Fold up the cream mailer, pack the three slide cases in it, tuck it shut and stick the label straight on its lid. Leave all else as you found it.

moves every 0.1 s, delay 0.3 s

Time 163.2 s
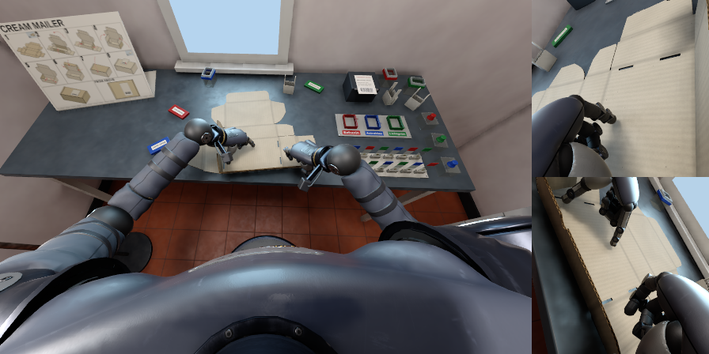C564 R528637328504599510435495576027t516518607i516576608m506544574r490540566l479539560e597617253 L478648347500600500424500435072t515512623i515394623m506457574r490460566l479461560e408609272

hold
hold
hold
hold
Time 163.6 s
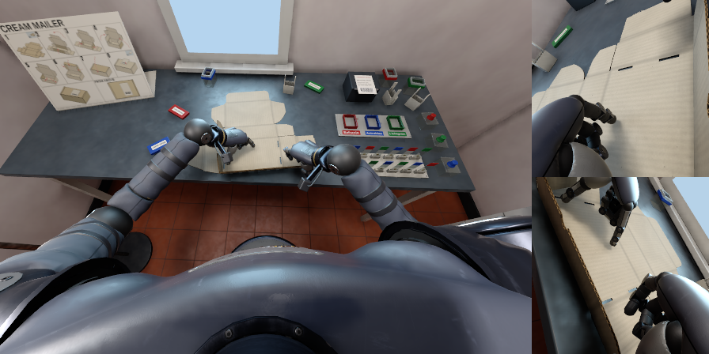C564 R528637328504599510435495576027t516518607i516576608m506544574r490540566l479539560e597617253 L478647347500600500424500435072t515512623i515394623m506457574r490460566l479461560e408609272

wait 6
L500506499
L500514499
L500515499
L500511500
L499511499
L499513499t501498501
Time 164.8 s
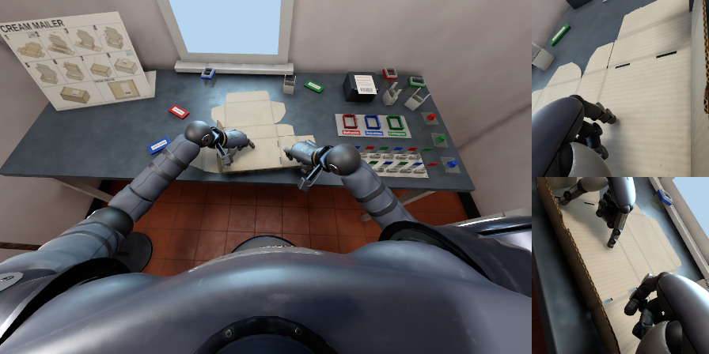C564 R528637328504599510435495576027t516518607i516576608m506544574r490540566l479539560e597617253 L478650346500600500424500435072t515512623i515394623m506457574r490460566l479461560e409610271

Lt501497501i501499500
L498513499t501496502
Lt501495502
hold
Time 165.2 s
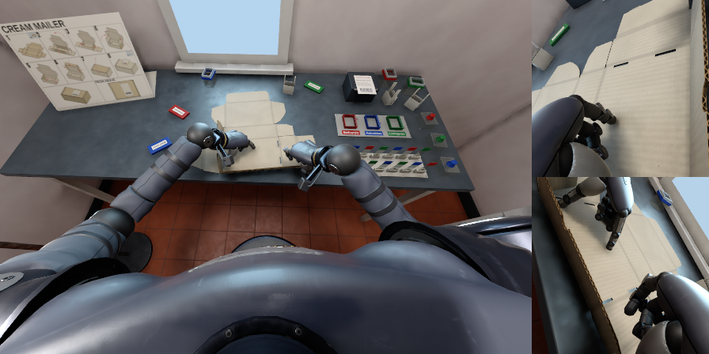C564 R528637328504599510435495576027t516518607i516576608m506544574r490540566l479539560e597617254 L479651347501600501424502435074t514515622i514395624m506457574r490460566l479461560e409610272

Lt502494502i502498499
R499510506 L498515499
R498524511 L498516499t502493502
R498533514
R498534516499500501500 Lt501492503
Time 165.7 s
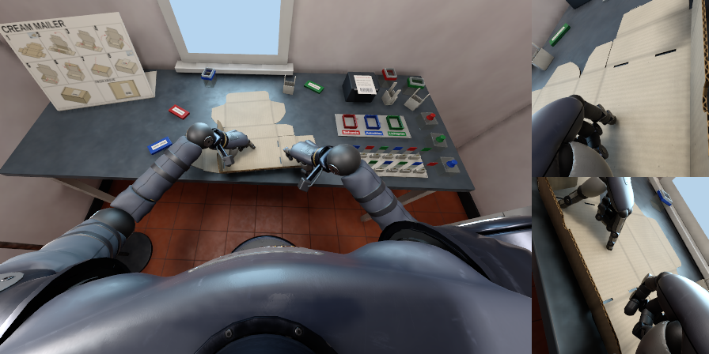C564 R528637328504599510435495576027t516518607i516576608m506544574r490540566l479539560e597617254 L478651347500600501424501435074t515515622i515395624m506457574r490460566l479461560e409610272

R498523520499498501500 Lt501491503i501500500
R499507526499495502500 Li501502501
R496496529497491503500 Lt501490503i501504501
R491493529496487504500 Li501505502
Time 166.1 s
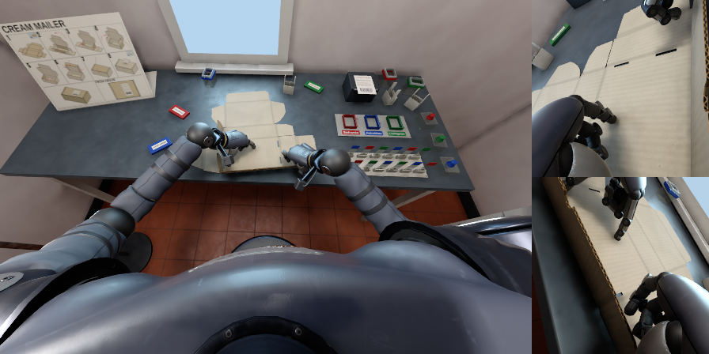C564 R527649333503599510435495576027t516518607i516576608m506544574r490540566l479539560e595618254 L478651348501600501424501435075t515515622i515395623m506457574r490460566l479461560e409610272

R484492525495485504500 Lt501490503i501507502
R479492521494485504500 Lt501489503i501508502
R474493514494485504500 Lt501488504i501509503
R471494508494484504500 Li501511503
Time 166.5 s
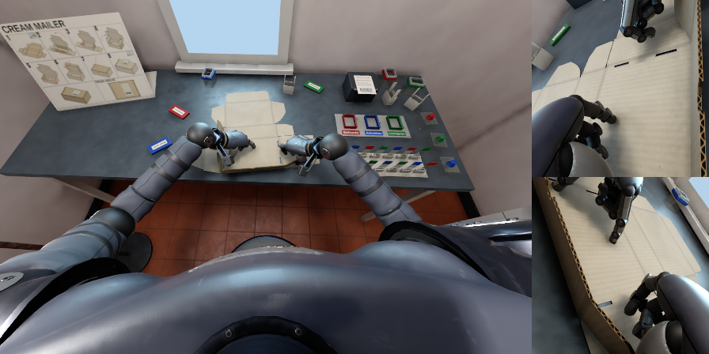C564 R525649343498600506426495568028t517517607i516576608m506544574r490540566l479539560e595616266 L478651348501600501424501435074t515515622i515395623m506457574r490460566l479461560e409610272

R470496501494484504500 Lt501486504i501512503
R470498497494485503500 Lt502486504i502513503
R472501491494486503500
R475503487494487502500
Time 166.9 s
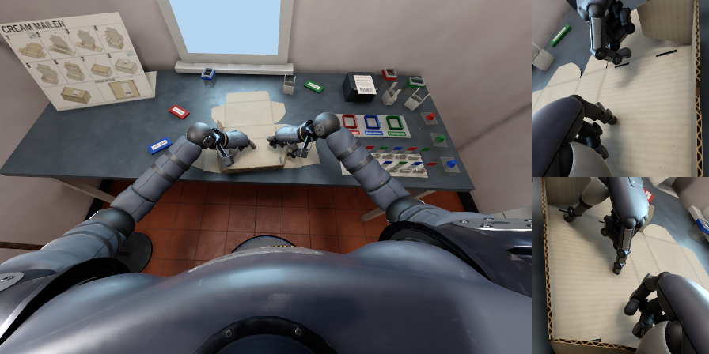C564 R514646348493600497413495549028t516517607i516576608m506544574r490540566l479539560e590613281 L479651348501600502424502435074t515515622i515396624m506457574r490460566l479461560e409610272

R479505484495488502500 Li501512503
R483506483495489501500 Lt501485504
R488507484495490501500
R491507486496491501500
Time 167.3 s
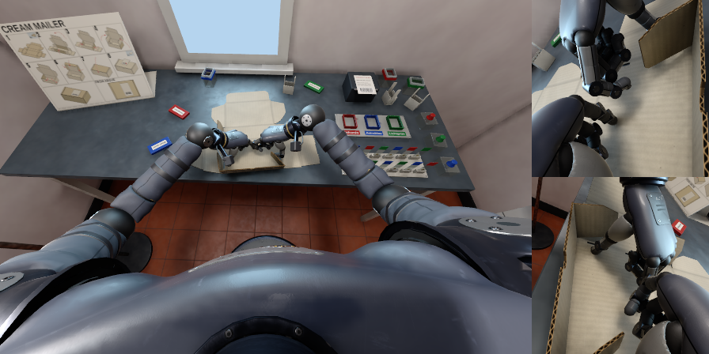C564 R501646343490598485404495528028t516517607i516576608m506544574r490540566l479539560e581613288 L479651348501600502424502435074t515516622i516397624m506457574r490460566l479461560e409610272

R495506491497494501500 Lt501486504
R498504496
hold
R500500502 Lt500487504
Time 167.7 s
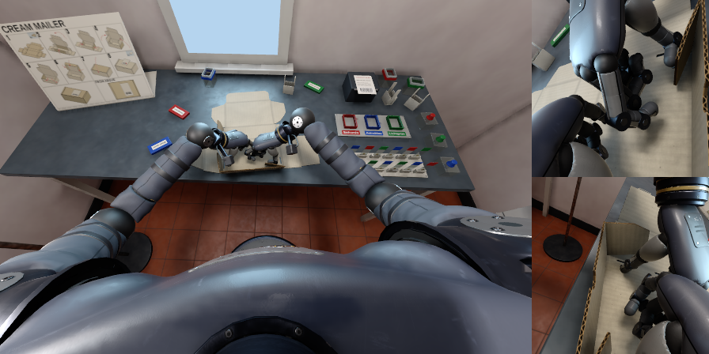C564 R497648336491597479401494516028t516518607i516576608m506544574r490540566l479539560e579613289 L479651348501600502424502435074t515515622i515396624m506457574r490460566l479461560e409610272

R500487507502501499500e499499502
R501468514505504499500 L497517497
R505457518507506500500
R512458519507506500500 Lt501486504
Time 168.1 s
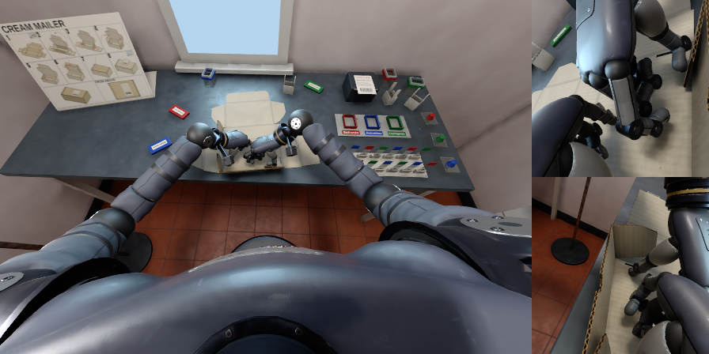C564 R496648335491597478401494513027t516518606i516576608m506544574r490540566l479539560e578613289 L479651348501600502424502435074t515516622i515397624m506457574r490460566l479461560e409610272

R518470526508506499500 Lt501485504
R524486536508506499500
R526498543507506500500 L497517498t501484504
R527504545507505500500
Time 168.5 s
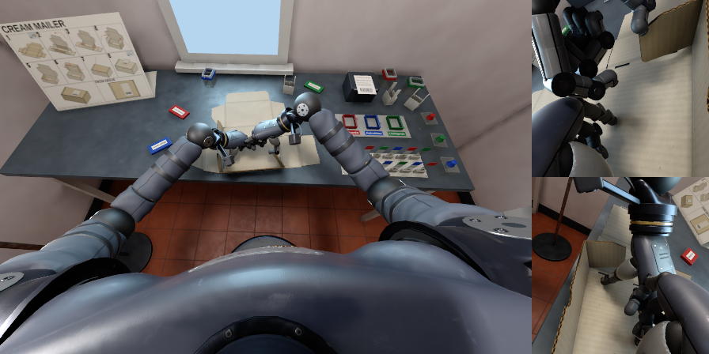C564 R499632341491599487402493520027t516518606i516576608m506544574r490540566l479539560e581610293 L479651348501600502424502435074t515515622i515397624m506457574r490460566l479461560e409610272

R526506545507505500500 Lt501485504
R527506544507506499500 Lt501486504
R527507544507506499500
R526508544507505499500 Lt501487504
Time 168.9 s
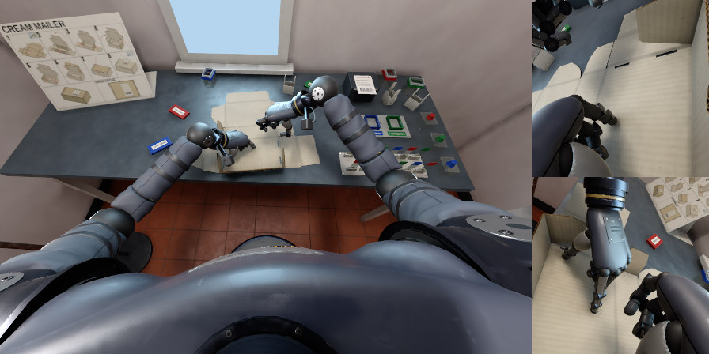C564 R511629360491600501404491528028t516518606i516576608m506544574r490540566l479539560e585605297 L479651348501600502424502435074t515515622i515396624m506457574r490460566l479461560e409610272

R523516540508506499500
R520526534509507500500
R513539522509506500500
R505548510508506499500
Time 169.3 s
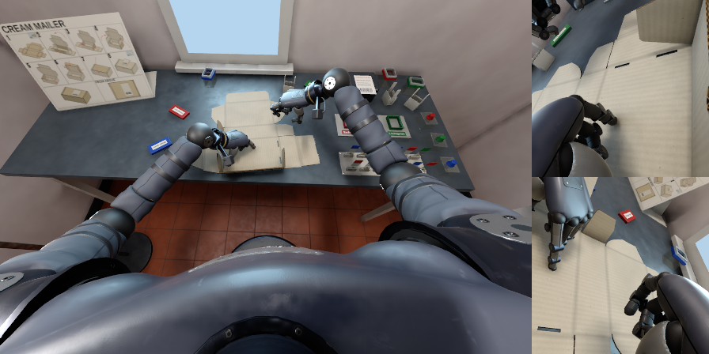C564 R521631376492599510406489534028t516518606i516576608m506544574r490540566l479539560e586603299 L479651348501600502424502435074t515515622i515397624m506457574r490460566l479461560e409610272

R500538502505504499500 Lt501486504
R499518500 Lt501485504
Lt501484505
hold
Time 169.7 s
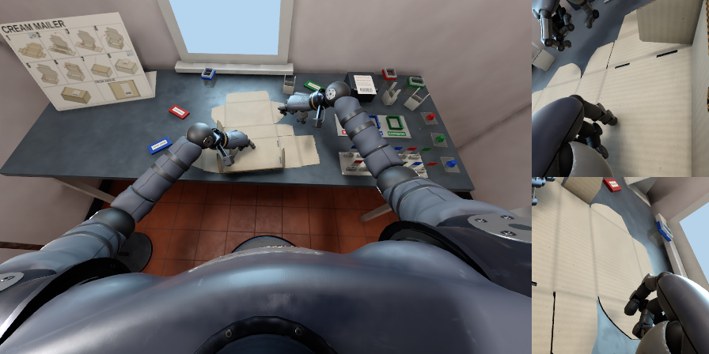C564 R528648386494597524410485541028t516518606i516576608m506544574r490540566l479539560e584607295 L479651348501600502424502435074t515515622i515397624m506457574r490460566l479461560e409610272

R499502502500500500500
hold
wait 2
R500502501 Lt501483505
hold
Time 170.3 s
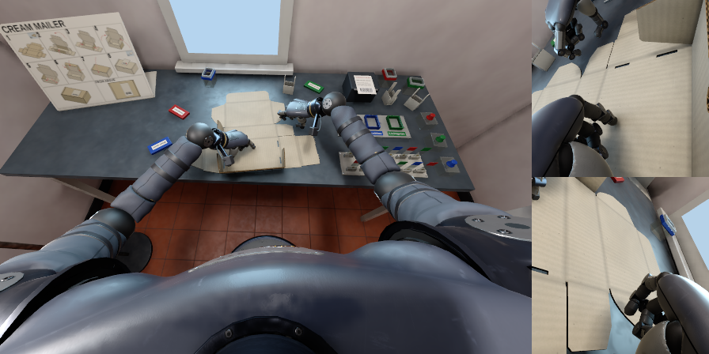C564 R528649386494597525410484541028t516518606i516576608m506544574r490540566l479539560e584608295 L479651348501600502424502435074t515515622i515397624m506457574r490460566l479461560e409610272

hold
Lt501482505
hold
Lt501482505
Lt501481505
hold
Lt501480505
hold
Lt501480505
hold
Lt501479505
hold
hold
Lt501478505
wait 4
Lt502478505
hold
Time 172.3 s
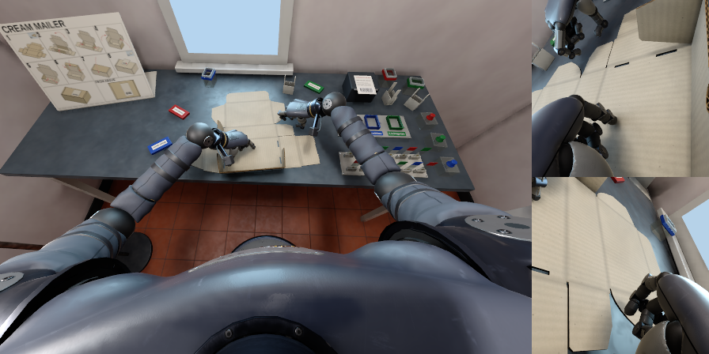C564 R528649386494597525410484541028t516518606i516576608m506544574r490540566l479539560e584608294 L478651348501600501424501435072t515513623i515396624m506457574r490460566l479461560e409610272

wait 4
Lt502478504
hold
hold
hold
Lt502477505
hold
R499503502
R499507502
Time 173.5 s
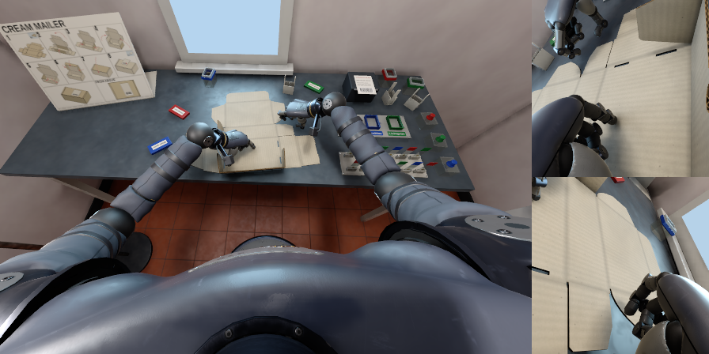C564 R528649386494597525410484541028t516518606i516576608m506544574r490540566l479539560e584608294 L478651348501600501424501435072t515513622i515396624m506457574r490460566l479461560e409610272

R499512502
R499514502
R498512502
R496507501
R495504501 Lt502476505
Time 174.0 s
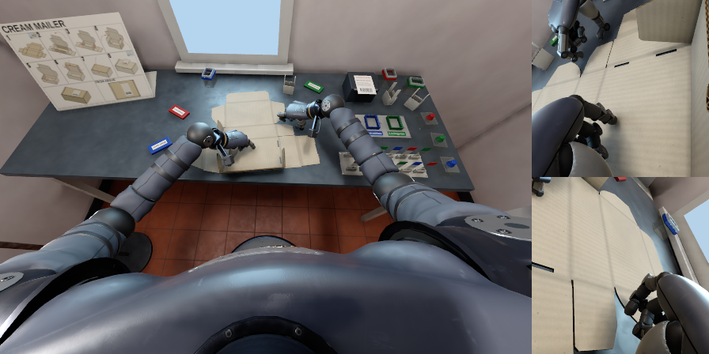C564 R527652386494597525410484541028t516518606i516576608m506544574r490540566l479539560e583608294 L478651348501600501424501435072t515513623i515396624m506457574r490460566l479461560e409610272

R494503501
R494503502
R496502502
R497500502
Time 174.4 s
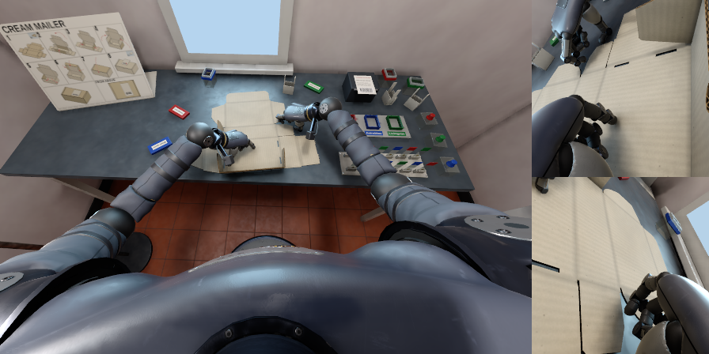C564 R526654386495597525410484541027t516518606i516576608m506544574r490540566l479539560e582609294 L478651348500600501424501435072t515513623i515396624m506457574r490460566l479461560e409610272

R497498502 Li501513503
R496494502t502501499 Lt501477505
R496491502
R494488502
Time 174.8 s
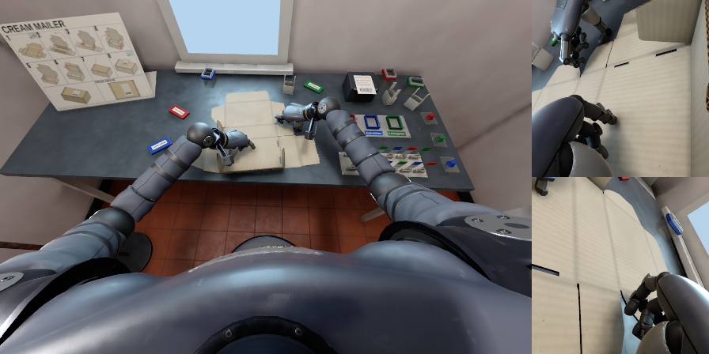C564 R525653386495597525410484541029t515517607i516576608m506544574r490540566l479539560e581609294 L478651348500600501424501435072t515513623i515396624m506457574r490460566l479461560e409610272

R492487501
R489485501
R487485501t503502499
R485486501
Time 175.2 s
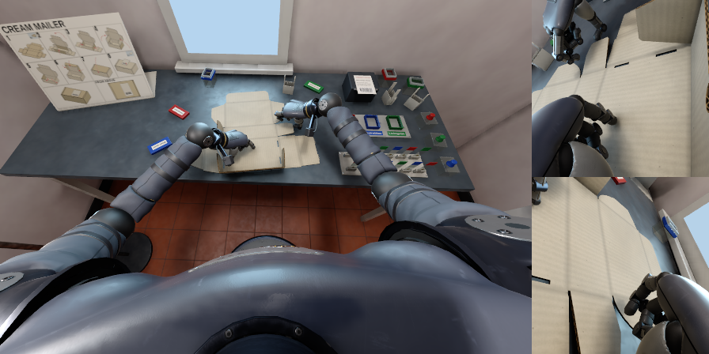C564 R524649386495597525410484541029t515516607i516576608m506544574r490540566l479539560e582608295 L478651348501600502424501435072t515513623i515396624m506457574r490460566l479461560e409610272

R484489501
R483492500t503502499
R483495500t503502499
R484498501 Lt502478505
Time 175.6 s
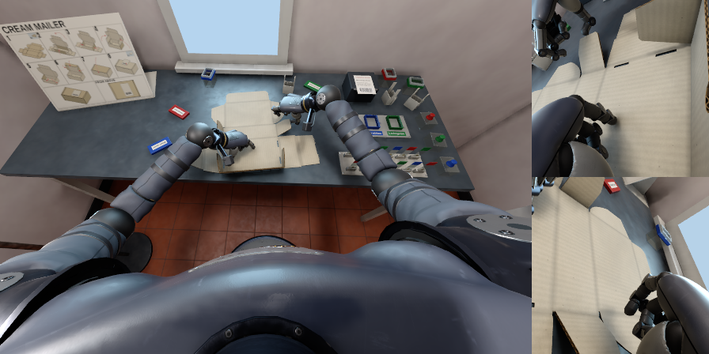C564 R520642385495597526410484541028t515517606i516576608m506544574r490540566l479539560e582607297 L478651348500600502424501435072t515513623i515396624m506457574r490460566l479461560e409610272

R486504501t503500500
R486510501
R482513500t502498501
R481515500
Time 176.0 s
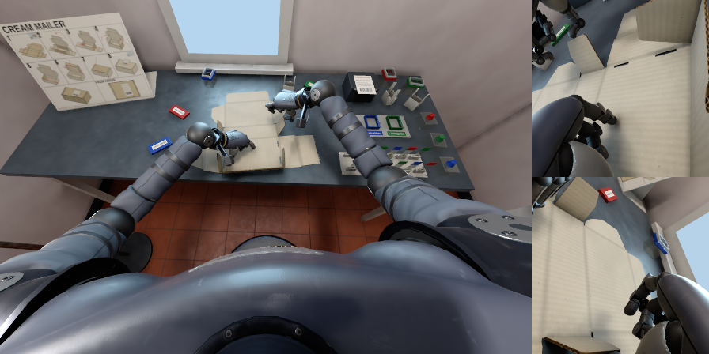C564 R514638385495597526410484541025t517520605i516576608m506544574r490540566l479539560e579607299 L478651348500600501424501435072t515513623i515396624m506457574r490460566l479461560e409610272

R488516501t501496502 Lt503479504
Rt501494502 L498518500
Rt500491503 Lt503480504
Rt499489503
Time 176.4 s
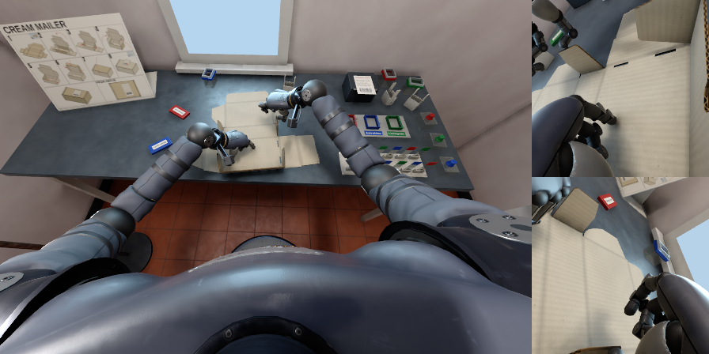C564 R508637384494597526410484541021t518524604i516576608m506544574r490540566l479539560e575607300 L479651348500600501424501435071t514512623i515396624m506457574r490460566l479461560e410610273

Rt498487503 L498519499
R501516503t498486503
R492518502t498485502
R483522501t499486502 Li502513503
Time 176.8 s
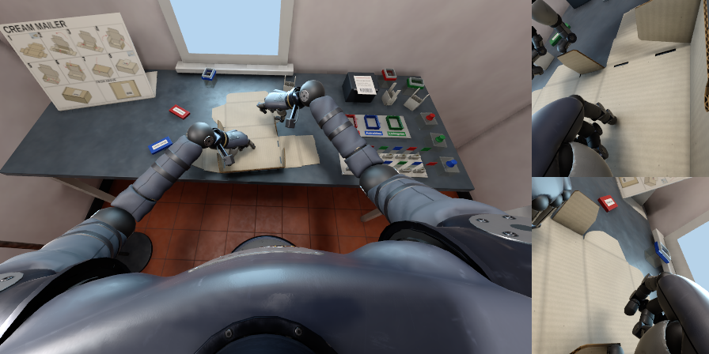C564 R507637385494596526410484541022t518523605i516576608m506544574r490540566l479539560e575607300 L478651348500600501424501435071t515512623i515396624m506457574r490460566l479461560e410610273

R478527501t499486501
R478527502t500491500 Lt504480504
R479517501t500499499
R484517500t500501499 L499518498
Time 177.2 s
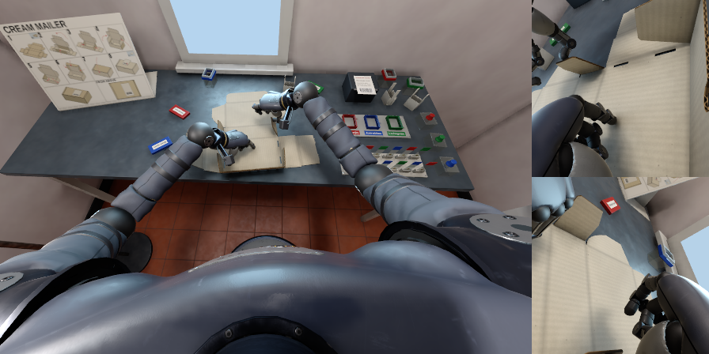C564 R503641384496597525410485542033t516512608i516577608m506544574r490540566l479539560e572608301 L479651348500600501424501435071t515513623i515396624m506457574r490460566l479461560e410610273

R490515501t501503498 L499517498t502478505
R494511502t501504498 Li501512503
R498507502t501505497 Lt502479505
R499500502t500504497
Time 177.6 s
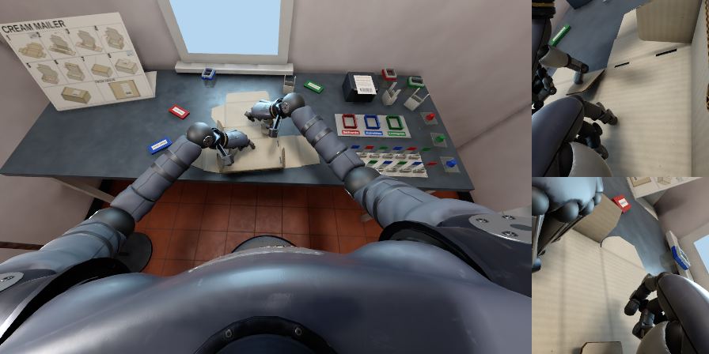C564 R494649383495597525410484541035t515510608i516577608m506544574r490540566l479539560e565610299 L478651348501600502424502435072t516513623i516397624m506457574r490460566l479461560e409610272

R500480502500502501500t500503497
R503461502500504501500
R514457497499505501500t500500499 Lt502480505
R527465491499505501500t500499500 Li500512503
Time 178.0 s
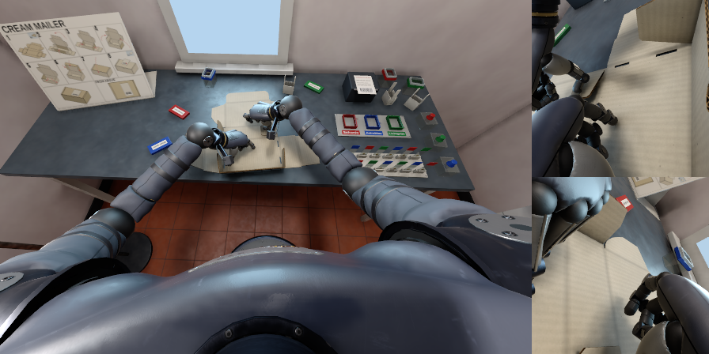C564 R493646383494597525411484542028t516518606i516577608m506544574r490540566l479539560e565610299 L478651348501600502424502435071t516513623i516397624m506457574r490460566l479461560e409610272

R539479486499504502500
R545490483498504502500 Lt501481504
R548496482498504501500t500499500
R548498482499504501500 Lt502482504
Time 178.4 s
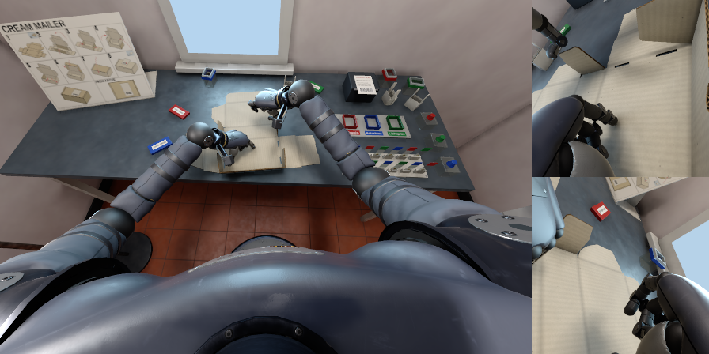C564 R504631378494596526414482548027t516518606i516577608m506544574r490540566l479539560e575610297 L479651348501600502424502435071t515513623i515397625m506457574r490460566l479461560e409610272

R548499482499504501500 Lt502481504
R548501483499504501500
R548509485498504501500
R546518487498504502500 Lt502480504
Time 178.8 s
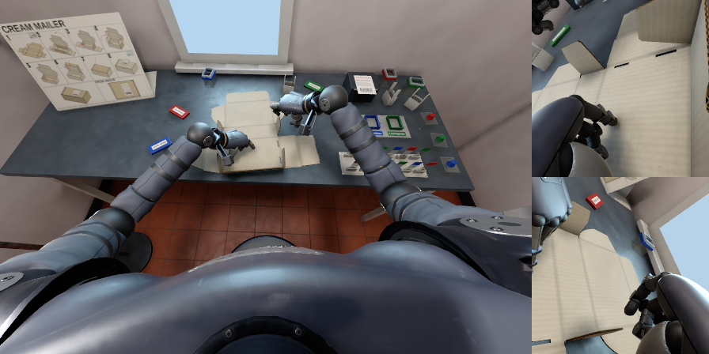C564 R524628369494597525418481554027t516518606i516577608m506544574r490540566l479539560e591610285 L479651348501600502424502436071t515513623i515397625m506457574r490460566l479461560e409610272

R541528491499504502500
R534537495499504501500
R522544498499504501500
R511543500499504501500 Lt502479505
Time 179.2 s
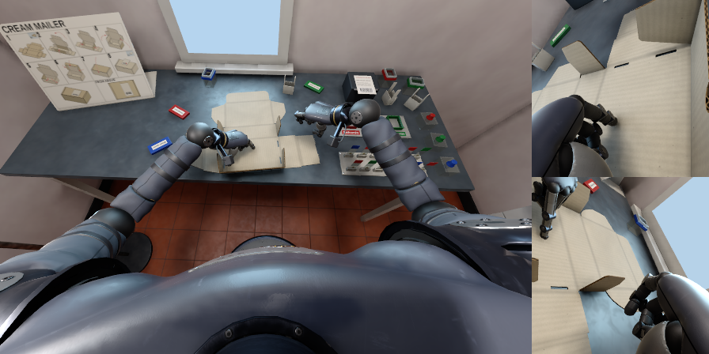C564 R541633363493597524421479558028t516518606i516577608m506544574r490540566l479539560e603608275 L478651348501600502424502436071t515513623i515397625m506457574r490460566l479461560e409610272

R503529501
Lt502480505i501511503
hold
hold
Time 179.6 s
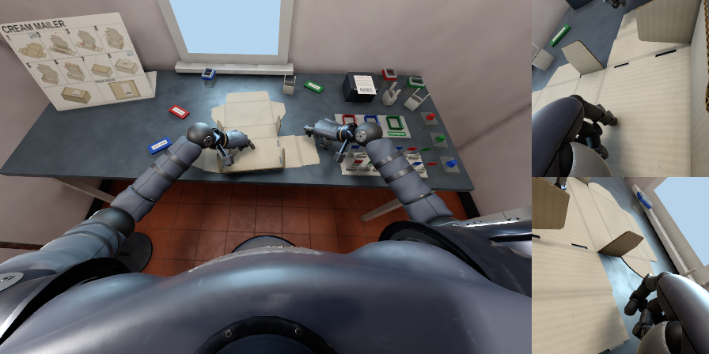C564 R550650361492597524425479563028t516518606i516577608m506544574r490540566l479539560e605610265 L478651348501600502424502436071t515513623i515397625m506457574r490460566l479461560e409610272

hold
Li502510502
R500503504 Lt502481504i502509502
R500503505
Lt502482504i501509502
Li501510502
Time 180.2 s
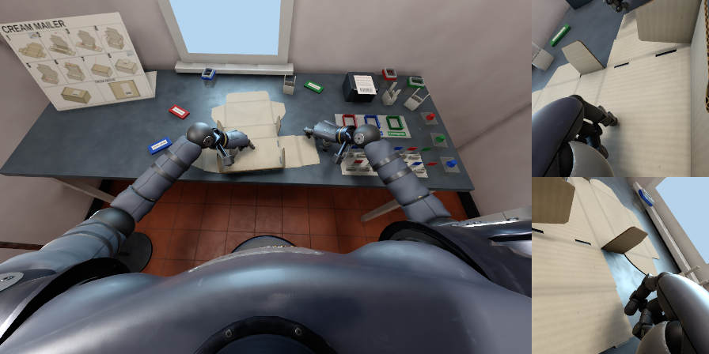C564 R550650362493597524425479563028t516518606i516577608m506544574r490540566l479539560e605610265 L479651348501600502424502435071t515513623i515397625m506457574r490460566l479461560e409610272

hold
Lt502481504i501511503
Li501512503
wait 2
Lt502480505
hold
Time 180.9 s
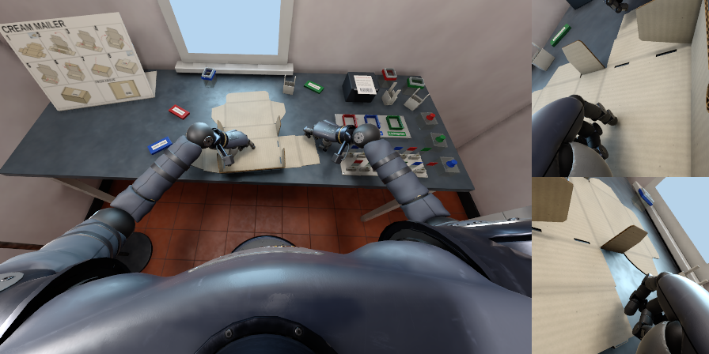C564 R550650362493597524425479563028t516518606i516577608m506544574r490540566l479539560e605610266 L478651348501600502424502435071t515513623i515397624m506457574r490460566l479461560e409610272

Lt502481505
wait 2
Lt501482504
L498517498
hold
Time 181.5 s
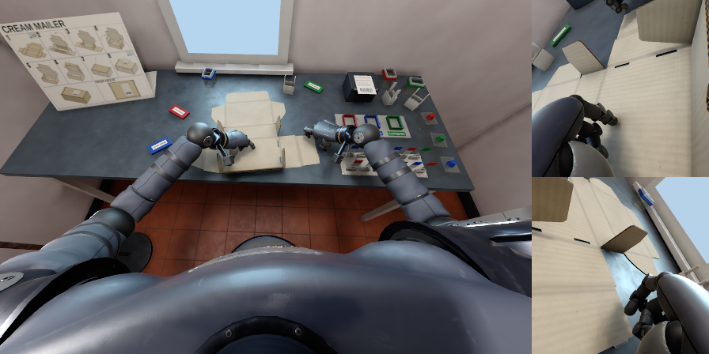C564 R550650362493597524425479563028t516518606i516577608m506544574r490540566l479539560e605610266 L479651348501600502424502435071t515513623i515397624m506457574r490460566l479461560e409610272

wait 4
Lt502481505
hold
Lt501481504
hold
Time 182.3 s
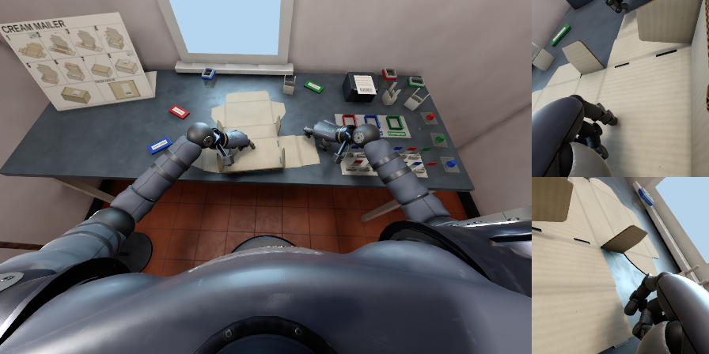C564 R550650362493597524425479563028t516518606i516577608m506544574r490540566l479539560e605610266 L478651348501600502424502435071t515513623i515397624m506457574r490460566l479461560e409610272

hold
hold
hold
hold
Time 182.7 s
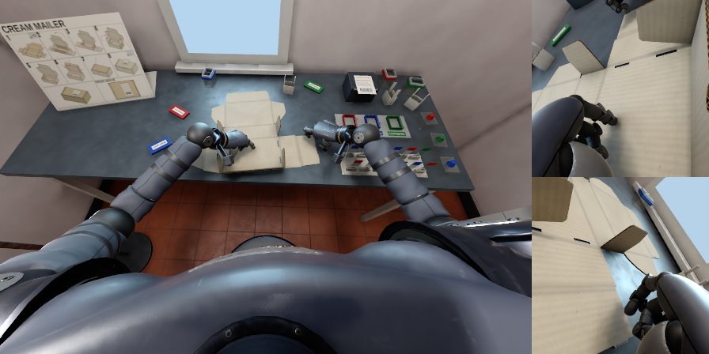C564 R550650362493597524425479563028t516518606i516577608m506544574r490540566l479539560e605610266 L478651348501600502424502435071t515513623i515397624m506457574r490460566l479461560e409610272

Lt501482504i500512503
Lt501483504
hold
Lt502484504
Lt502485503
Li501511502
hold
Lt501486503
Lt501487503
Li501511503
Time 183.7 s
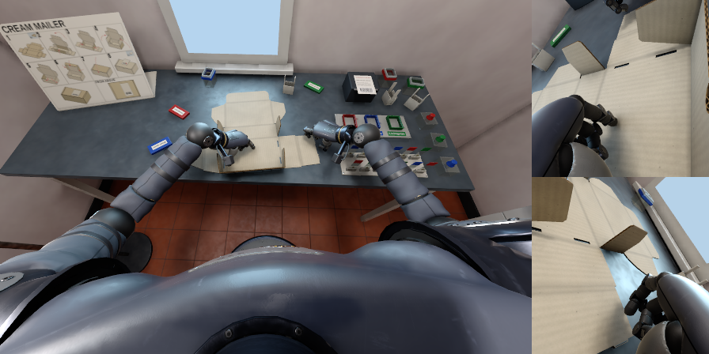C564 R550650362493597524425479563028t516518606i516577608m506544574r490540566l479539560e605610266 L479651348501600502424502436072t515514622i515397624m506457574r490460566l479461560e409610272

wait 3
Li502511502
Lt502488503
hold
Lt501488503
R499504502 Li501511503
R498507502 Lt501488503
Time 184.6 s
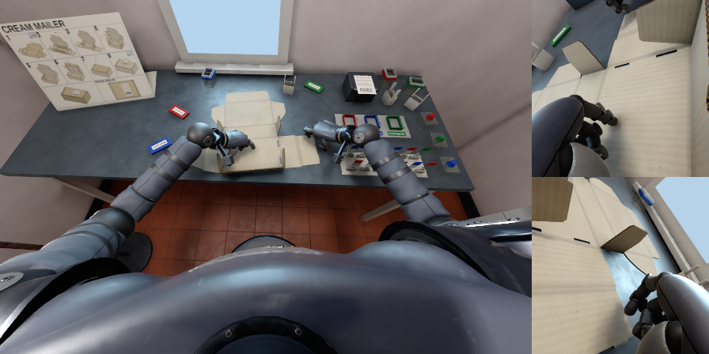C564 R550650362493597524425479563028t516518606i516577608m506544574r490540566l479539560e605610266 L479651348501600502424502435072t515514622i516398624m506457574r490460566l479461560e409610272

R498510502
R499512502
R498509502 Lt501489503
R496504502
R494504501
